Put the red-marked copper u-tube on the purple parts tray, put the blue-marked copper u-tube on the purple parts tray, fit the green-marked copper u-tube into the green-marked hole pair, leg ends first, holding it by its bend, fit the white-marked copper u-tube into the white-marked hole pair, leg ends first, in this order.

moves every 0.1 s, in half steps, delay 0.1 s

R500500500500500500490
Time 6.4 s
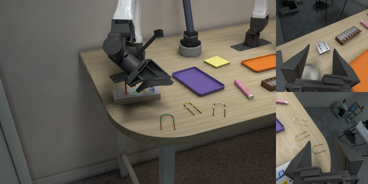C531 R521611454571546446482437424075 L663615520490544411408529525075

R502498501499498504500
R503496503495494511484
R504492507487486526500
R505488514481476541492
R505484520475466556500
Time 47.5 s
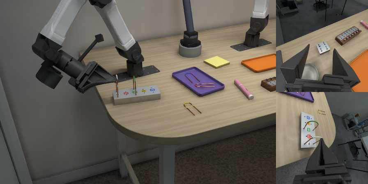C531 R477616471583547469512431428001 L663615520490544411408529525075

R498522499
R498518499
R498516499
hold
hold
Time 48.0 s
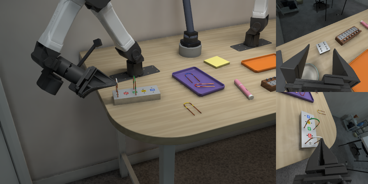C531 R477619471584544469509432428001 L663615520490544411408529525075

hold
hold
hold
R500508500498500501512
hold
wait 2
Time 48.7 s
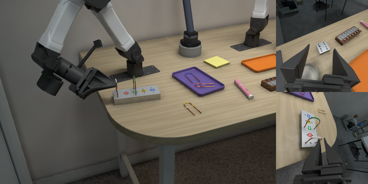C531 R477620471584544469510431428013 L663615520490544411408529525075

hold
hold
hold
hold
R492500500495500505500
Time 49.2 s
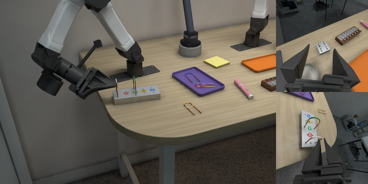C531 R477620471584544469509431428013 L663615520490544411408529525075

R479496501490500514505
R463482501480500528500
R446462500470500544524
R442438501460500558500
R446422502457500563515
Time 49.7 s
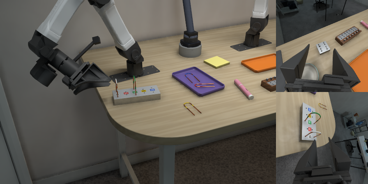C531 R471617471576554463522426436042 L663615520490544411408529525075

R459426506463500554500
R474442506473500540500
R486464505484498523500
hold
hold
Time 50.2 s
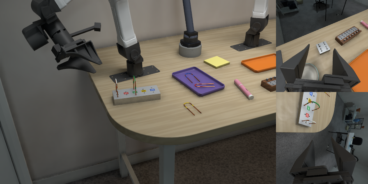C531 R464605472557566451546425452055 L663615520490544411408529525075

hold
hold
hold
hold
hold
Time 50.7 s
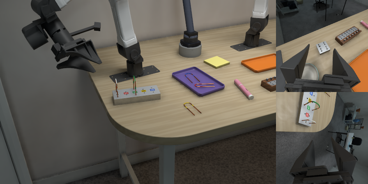C531 R464604472557566451546425453055 L663615520490544411408529525075

hold
hold
hold
hold
hold
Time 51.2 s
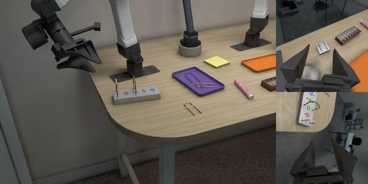C531 R464604472557566451546425453055 L663615520490544411408529525075

done
